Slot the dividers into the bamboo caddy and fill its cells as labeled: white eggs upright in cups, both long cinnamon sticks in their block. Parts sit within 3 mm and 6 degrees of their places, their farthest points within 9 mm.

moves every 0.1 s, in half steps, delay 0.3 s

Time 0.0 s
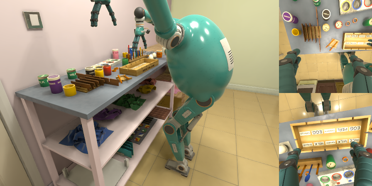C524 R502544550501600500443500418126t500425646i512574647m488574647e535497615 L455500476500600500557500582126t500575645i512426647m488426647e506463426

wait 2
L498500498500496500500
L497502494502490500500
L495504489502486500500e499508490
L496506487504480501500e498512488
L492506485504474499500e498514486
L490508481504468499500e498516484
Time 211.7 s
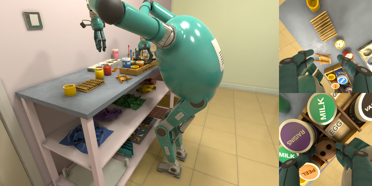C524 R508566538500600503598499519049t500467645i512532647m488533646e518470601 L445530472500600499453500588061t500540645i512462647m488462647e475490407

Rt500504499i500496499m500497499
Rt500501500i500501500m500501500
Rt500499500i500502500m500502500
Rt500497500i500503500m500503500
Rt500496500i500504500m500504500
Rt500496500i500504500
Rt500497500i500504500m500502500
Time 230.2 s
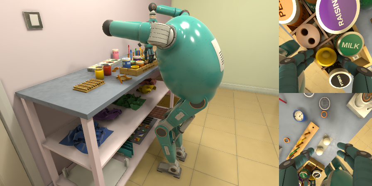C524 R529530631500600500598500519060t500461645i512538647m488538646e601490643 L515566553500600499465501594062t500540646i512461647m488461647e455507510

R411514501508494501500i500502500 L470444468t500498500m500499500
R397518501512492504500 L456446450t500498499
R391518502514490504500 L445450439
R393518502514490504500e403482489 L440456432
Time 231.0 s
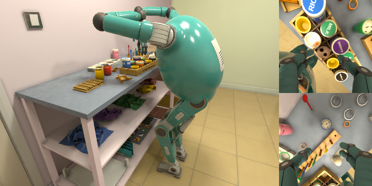C524 R497536632498599511596499527074t500454645i512545647m488545646e571484644 L502549539500600500465500594061t500540645i512462647m488462647e447498490

R393520502513490506500e412504464 L433476425
R393520502513490506500 L433476425
R395522503511492506500 L435476423500500500500
R399526501511492506500 L435478425e539490382
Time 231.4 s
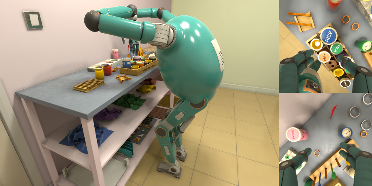C524 R473540632493598520594499534074t500454645i512545647m488545646e550484639 L488542522500600499465501594061t500540645i512462647m488462647e444498464

R409524502509492505500 L433478425e548488393
R433524501507494505500 L433476423
R459522503 L433476423500500502500
R484512502502498502500 L433478425
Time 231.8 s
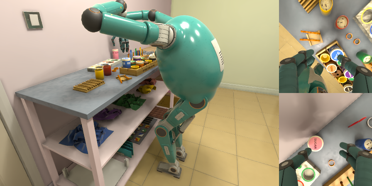C524 R447546633488595528591499541074t500454645i512545647m488545646e531488629 L472537503500600500465500594061t500540645i512462647m488462647e450497437

L435482427
L439486430
R500500500 L442490434
L456498450
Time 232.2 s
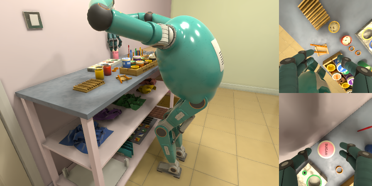C524 R440550633486594530590500543074t500454645i512545647m488545646e522492623 L457532486500600500465500594061t500540645i512462647m488462647e462495417

L474506468
L488506486
hold
hold
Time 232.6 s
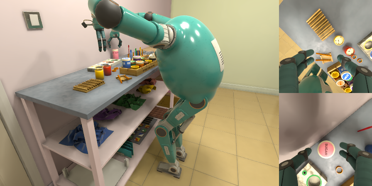C524 R440550633486594530590500543074t500454645i512545647m488545646e522492623 L446530474500600500465500594061t500540645i512462647m488462647e472493408

hold
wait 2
R500508498t500505500i500496500m500495500
R502518496502500500500i500495500
R502528498t500505500i500495500m500495500
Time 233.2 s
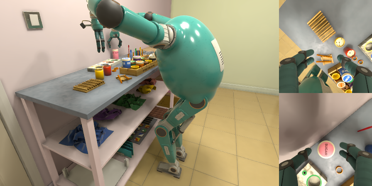C524 R440550633486594530590500543074t500454645i512545647m488545646e522492623 L445531473499600500465500594061t500540645i512462647m488462647e473493407

R500532500t500505500i500495500m500495500
R500528500t500505500i500495500m500495500
R500518498t500505500i500495500m500495500
R500508498t500505500i500495500m500495500
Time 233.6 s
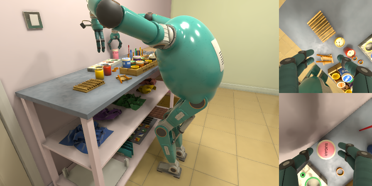C524 R440554633486594531590500543064t500459645i512540647m488540646e523493624 L445531473499600500465500594061t500540645i512462647m488462647e473493407

Rt500505500i500495500m500495500
Rt500505500i500499500m500495500
Rt500501500i500499500m500500501
Rt500506499i500495499m500496500
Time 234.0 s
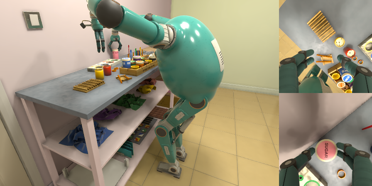C524 R440558633486594531590500543053t500465645i512535647m488535646e522495624 L445531473499600500465500594061t500540645i512462647m488462647e473493407

Rt500512497i500489498m500491498
R500498500t500517496i500486497m500487497
R500486500
R502468496t500517496i500486498m500487498
R506452485500500502500
R512444469
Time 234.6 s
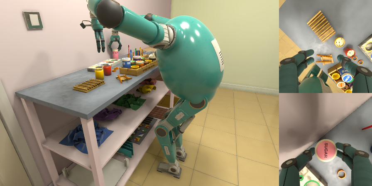C524 R440558633486594531590500543049t500467645i512533646m488533646e522495624 L445531473499600500465500594061t500540645i512462647m488462647e473493407

R520438454m500487497
R526434443
R531434433500498500500e513452490
R531436429e518452488
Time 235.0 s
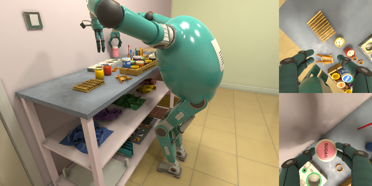C524 R441549629485594531590500543048t500467645i512533647m488532647e524491624 L445531473499600500465500594061t500540645i512462647m488462647e473493407

R531438429
R532440427498498498500
R531444431
R528448439
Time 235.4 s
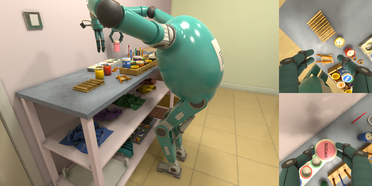C524 R448534615484594531590500544048t500467645i512533647m488532647e528481622 L445531473499600500465500594061t500540645i512462647m488462647e473492407

R520462454500500500500
R512474469
R506488487
hold
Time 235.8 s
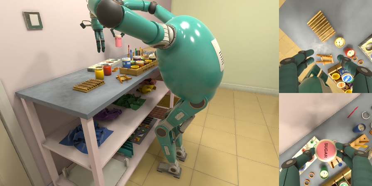C524 R455522601485594531589500545048t500467645i512533647m488532647e529473619 L445531473500600500465500594061t500540645i512462647m488462647e473492407

hold
hold
B496496500
B490489500
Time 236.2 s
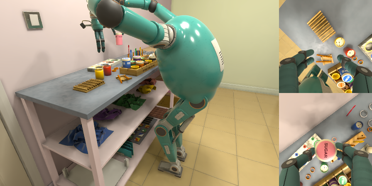C524 R456519597485594531589500545048t500467645i512533647m488532647e529471617 L445531473499600500465500594061t500540645i512462647m488462647e473492407

B483482500
B478476500
B474471500
B471469500
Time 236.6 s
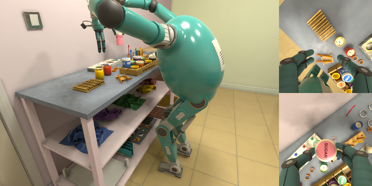C524 R457519597485594531589499545048t500467645i512533647m488532647e532472618 L446531473500600500465500594061t500540645i512462647m488462647e476492408

B470468499
B471469499
B473471500
B477476500
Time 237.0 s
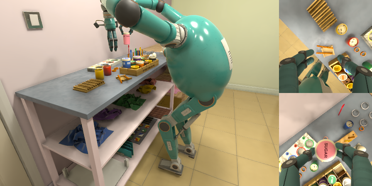C524 R474519603485594531589499545048t500467645i512533647m488532647e547472623 L463531479500600500465500594061t500540645i512462647m488462647e492492413

B483482500
B490488500
B496495500
hold
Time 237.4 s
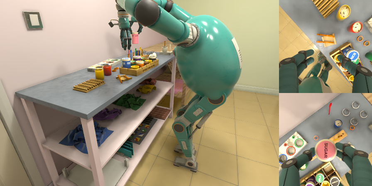C524 R490519608485594531589500545048t500467645i512533647m488532647e564472629 L478530484499600500466500594061t500540645i512462647m488462647e508492419

hold
hold
hold
hold
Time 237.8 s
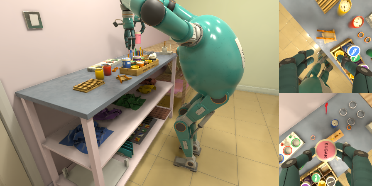C524 R495519610485594531589500545048t500467645i512533647m488532647e568472630 L484531486499600500466500594061t500540645i512462647m488462647e512492420

hold
hold
R506502485
R514508468
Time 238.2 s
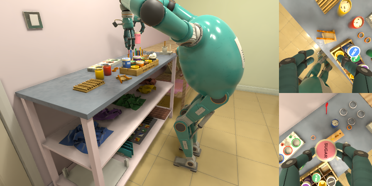C524 R495519610485594531589500545048t500467645i512533647m488532647e568472630 L483531486499600500466500594061t500540645i512462647m488462647e512492420

R523514445
R532520427500498500500
R537524418
R537528414500498500500
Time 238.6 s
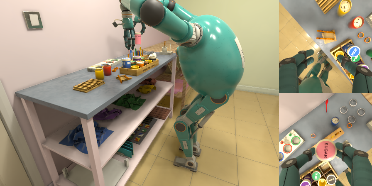C524 R497521605485594531589500545048t500467645i512533647m488532647e568471630 L483531486499600500466500594061t500540645i512462647m488462647e512492420

R537532418500498500500
R534534424e482494469
R526538439e482496471
R520540454500498500500
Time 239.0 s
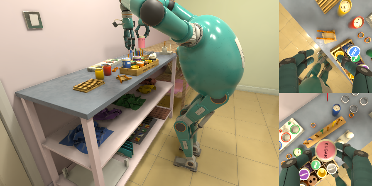C524 R505527587484594531588500547048t500467645i512533647m488532647e565470626 L483531486499600500466500594061t500540645i512462647m488462647e512492420

R514542472
R508544485
R501542494
R500534498
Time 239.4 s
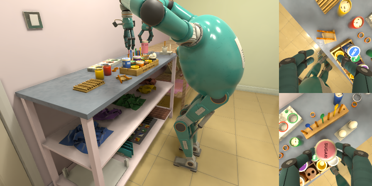C524 R510534576484594531588499547048t500467645i512533647m488532647e561470620 L483531486499600500466500594061t500540645i512462647m488462647e512492420

R500518500
hold
hold
hold
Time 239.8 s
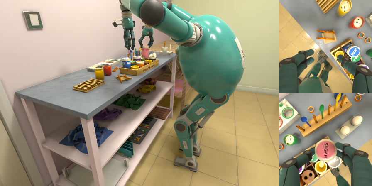C524 R511544574484594531588499547048t500467645i512533647m488532647e558473619 L483531486500600500466500594061t500540645i512462647m488462647e512492420

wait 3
R499500496500500498500
R499502492
R499504494500500498500
R498506498
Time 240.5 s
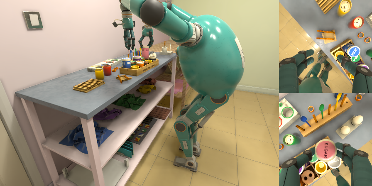C524 R511544574484594531588499547048t500467645i512533647m488532647e558474619 L483531486499600500466500594061t500540645i512462647m488462647e512492420

R500518500
R500530500
R502540500
R500542500
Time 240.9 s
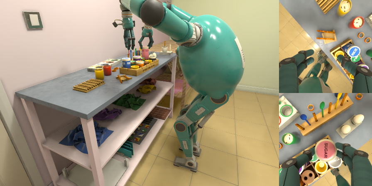C524 R511546573486594531588498547048t500467645i512533647m488532647e556475618 L483531486499600500466500594061t500540645i512462647m488462647e512492420

R500532500
R500518500
hold
hold
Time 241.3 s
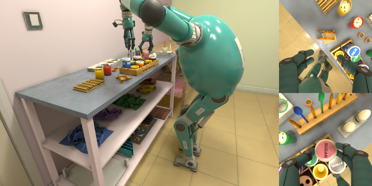C524 R511554573486594531588498547048t500467645i512533647m488532647e554479618 L483531486499600500466500594061t500540645i512462647m488462647e512492420

hold
R500502500t500509499i500493499m500493499
Rt500499500i500499500m500499500
Rt500498500i500501500m500501500
Rt500498500i500503500m500503500
Rt500497500i500504500m500504500
R500500500t500496500i500505500m500505500
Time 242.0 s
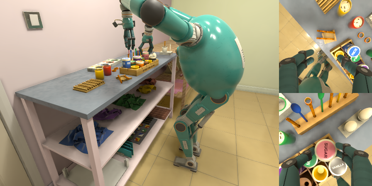C524 R511556573485594531588498547051t500465645i512534647m488533647e553480618 L484531486499600500466500594061t500540645i512462647m488462647e512492420

Rt500496500i500503500
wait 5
L500486500
L500474500
L500470500
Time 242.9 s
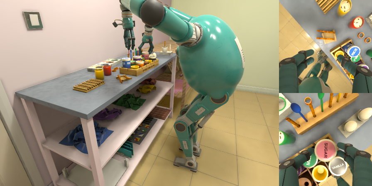C524 R511556573486594531588498547061t500460645i512538647m488538647e553480618 L483531486499600500466500594061t500540645i512462647m488462647e512492420

L500474500
L500484500
hold
hold
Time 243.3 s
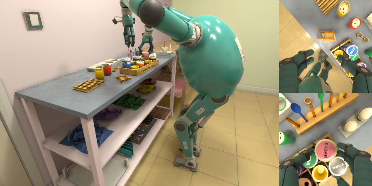C524 R511556573486594531588498547061t500460645i512538647m488538647e553480618 L483526486499600500466500594061t500540645i512462647m488462647e511492421

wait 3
L498502500
hold
L498502500
L498504500e504494501
Re502494498 L496504499498500502500e504490501
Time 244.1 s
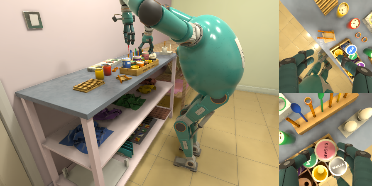C524 R511556573486594531588498547061t500460645i512538647m488538647e553480618 L483524486499600500466500594061t500540645i512462647m488462647e510492422

L496502499e504492501
L498506500e504494501
L498506500e504496499
L498506498500498500500e506494497
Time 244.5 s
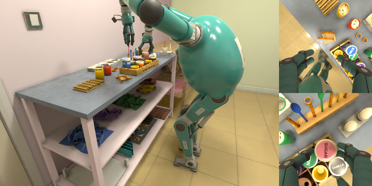C524 R511556573486594531588498547061t500460645i512538647m488538647e553480618 L483525486499600499465501594061t500540645i512462647m488462647e510491422

L498508498e506496497
L498508498e506496497
L500508498e506498497
L500506498e506498497
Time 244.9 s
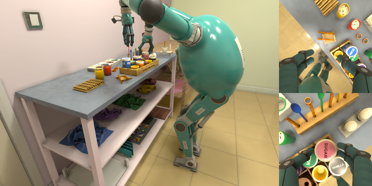C524 R511556573486594531588498547061t500460645i512538647m488538647e554479618 L482526486499600499465501594061t500540645i512462647m488462647e511490421

L500508498e504500497
L502508498e504500497
L502508500500502498500e504500497
L500506500e504500499
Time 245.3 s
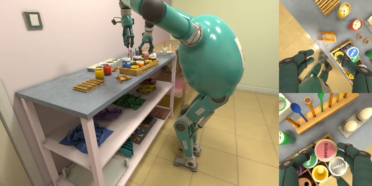C524 R511556573486594531588498547061t500460645i512538647m488538647e554479618 L482528485499600499465501594061t500540645i512462647m488462647e512489421

L500504500e502500498
Le502500498
L500502500
L500502500
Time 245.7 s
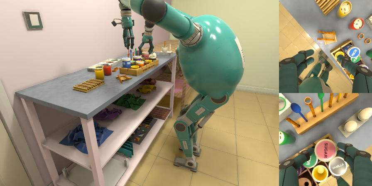C524 R511556573486594531588498547061t500460645i512538647m488538647e554479618 L482530485500600499466501594061t500540645i512462647m488462647e513489420

hold
L500500500502500500500
hold
R500498500 L500500498500498500500t500496500i500504500m500504500
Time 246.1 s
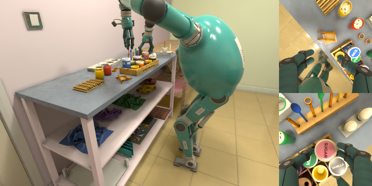C524 R511556573486594531588498547061t500460645i512538647m488538647e554479618 L483530485500600499466501594061t500540645i512462647m488462647e513489420

R500482500 L500506498500492500500t500488500i500512500m500512500
R503464504498500500500 L501514496500486502500t500488500i500512500m500512500
R516454518496500498500 L499522492500478502500t500488500i500512500m500512500
R530452536494500497500 L499530490498470502500t500488500i500511500m500511500
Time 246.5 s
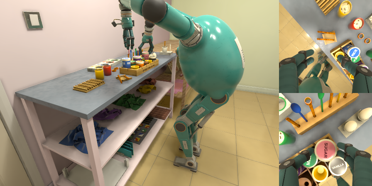C524 R511556573486594531588498547061t500460645i512538647m488538647e554479618 L483530485500600500465500594060t500539645i512463647m488462647e514490420

R543456558492500497500 L499532492498464502500t500496499i500503499m500503499
R557462574493500495500e577482574 L499530492498462502500t500498500i500503500m500503500
R564466581491500495500 L499528490498462504500t500498499i500503499m500502499
R566472581489500494500 L499528490498462504500t500493499i500507499m500506499
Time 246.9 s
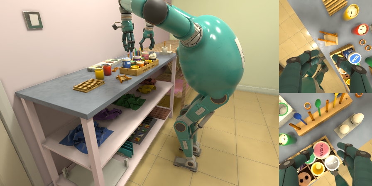C524 R514547577486595528588499547061t500460645i512538647m488538647e560475624 L482535483499600499450500587031t500525645i512476647m488476647e514492418

R566476583489500493500 L497528492498462502500t500500501i500501500m500501500
R566478585489500493500 L497526492498462502500t500496499i500503499m500504499
R566480585489502493500e610518555 L499526492498462502500t500502501i500499501m500499501
R568480585491502493500e611518543 L499526492498464502500t500496499i500503500m500503500
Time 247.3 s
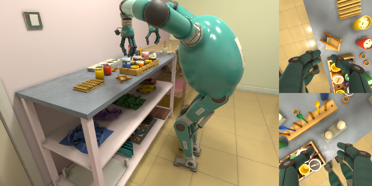C524 R526540591489597522588499548061t500460645i512538647m488538647e579474641 L482541482497600497430500571025t500522645i512480646m488479646e516493417

R568480585491500495500e613524533 L497528490498464502500t500492497i500506498m500506498
R568482585489500494500e608530524 L499528492498462502500t500501500i500499500m500500501
R566482583489500493500e601530515 L499526492496462501500m500498501
R566484583491500493500 L499526492496462501500t500505502
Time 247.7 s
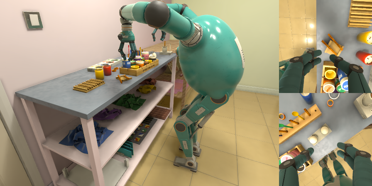C524 R541535610493599514588500547061t500460645i512538647m488538647e603478653 L482547480498600495412500548020t500519645i512482646m488482646e516494416

R564488581491500495500 L497528492496462501500
R559492574493500495500 L497528492498464502500
R545502556497500496500 L497530492498462500500
R528508536498502498500 L499530492496462499500
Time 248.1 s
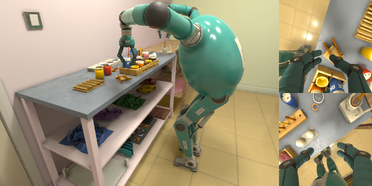C524 R557530631497600504588500548061t500460645i512538647m488538647e627485657 L481554478499600491401500517019t500519645i512482646m488482647e516495416

R512506516 L497532492496464499500
R503502504500500498500 L499530494498468500500
L499524496498476500500
R498500500 L498516498498484500500
